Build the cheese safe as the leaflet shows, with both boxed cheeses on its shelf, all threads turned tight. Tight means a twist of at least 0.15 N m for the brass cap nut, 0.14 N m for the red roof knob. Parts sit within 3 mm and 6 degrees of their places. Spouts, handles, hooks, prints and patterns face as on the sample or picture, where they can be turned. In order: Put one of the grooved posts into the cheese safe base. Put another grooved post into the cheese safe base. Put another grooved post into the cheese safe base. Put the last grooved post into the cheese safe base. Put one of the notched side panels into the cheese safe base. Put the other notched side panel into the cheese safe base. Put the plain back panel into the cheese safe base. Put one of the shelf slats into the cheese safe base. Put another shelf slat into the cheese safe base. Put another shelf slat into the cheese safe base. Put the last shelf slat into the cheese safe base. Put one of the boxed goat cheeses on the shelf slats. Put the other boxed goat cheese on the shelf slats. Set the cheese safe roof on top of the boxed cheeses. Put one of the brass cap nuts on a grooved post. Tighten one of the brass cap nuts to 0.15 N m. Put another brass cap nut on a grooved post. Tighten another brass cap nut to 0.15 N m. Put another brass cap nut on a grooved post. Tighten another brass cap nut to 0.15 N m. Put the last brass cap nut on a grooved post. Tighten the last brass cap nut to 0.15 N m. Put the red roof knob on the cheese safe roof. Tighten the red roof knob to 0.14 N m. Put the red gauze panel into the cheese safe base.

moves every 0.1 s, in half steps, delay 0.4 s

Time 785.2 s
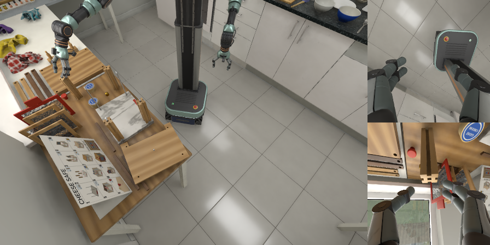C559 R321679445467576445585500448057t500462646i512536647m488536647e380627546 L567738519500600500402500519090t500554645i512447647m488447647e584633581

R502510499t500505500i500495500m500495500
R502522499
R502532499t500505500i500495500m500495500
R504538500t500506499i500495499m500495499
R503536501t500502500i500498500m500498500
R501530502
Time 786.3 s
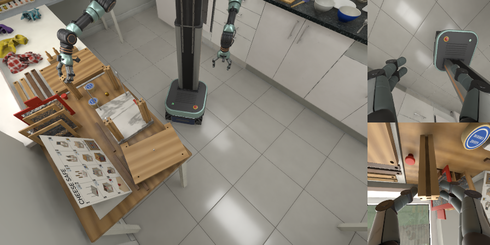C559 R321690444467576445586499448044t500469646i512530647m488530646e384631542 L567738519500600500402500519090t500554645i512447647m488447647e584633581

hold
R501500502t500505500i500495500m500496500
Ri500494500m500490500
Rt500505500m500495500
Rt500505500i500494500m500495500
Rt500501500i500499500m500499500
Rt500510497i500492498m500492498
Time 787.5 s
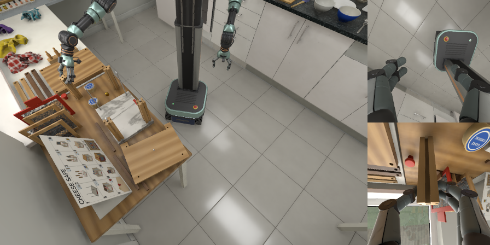C559 R322692444467576445585500448032t500475646i512523647m488524647e384632541 L567738519500600500402500519090t500554645i512447647m488447647e584633581

R503478501m500478492
R504460500501502502500
R518436491501506502500
R536422482500510500500
R549412473500512500500
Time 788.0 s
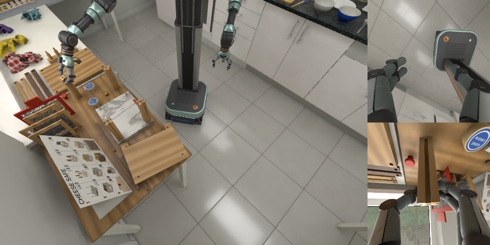C559 R322692444467576445585499448030t500476645i512523647m488523646e384632541 L567738519500600500402500519090t500554645i512447647m488447647e584633581

R559414466500512500500
R562418462500512500500
R565418460500514500500
R565422460500514500500
R565420460500514500500
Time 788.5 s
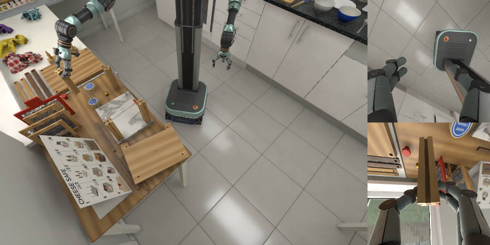C559 R329673439462576448581500442030t500476645i512523647m488523646e383630543 L567738519500600500402500519090t500554645i512447647m488447647e584633581

R566420462500512500500
R566422462500512500500
R564422463500514500500
R565424460500514500500
R567430459500512500500
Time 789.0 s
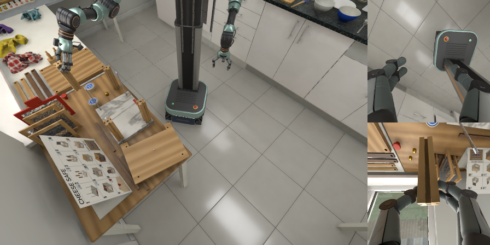C559 R346652428456577453573500431030t500476645i512523646m488523646e390633530 L567738519500600500402500519090t500554645i512447647m488447647e584633581

R564442463500510500500
R547472474500508500500
R529500486500506500500
R512506496
R503500501
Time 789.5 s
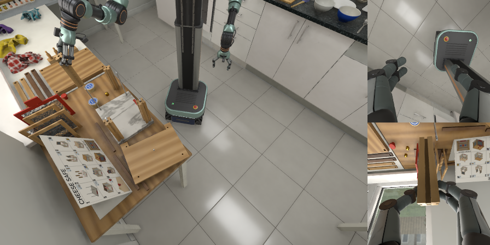C559 R363633417451577459564500423030t500476645i512523646m488523646e406631508 L567738519500600500402500519090t500554645i512447647m488447647e584633581

hold
hold
hold
hold
hold
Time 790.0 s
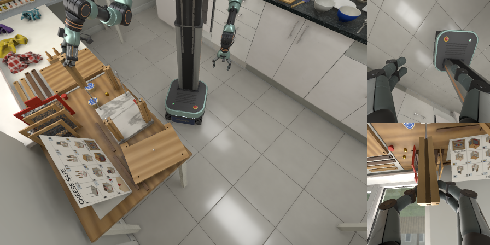C559 R369632414449577461561500421030t500476645i512523646m488523646e414630502 L567738519500600500402500519090t500554645i512447647m488447647e584633581

R500498504
hold
hold
hold
R499500503498502501500
R499504503
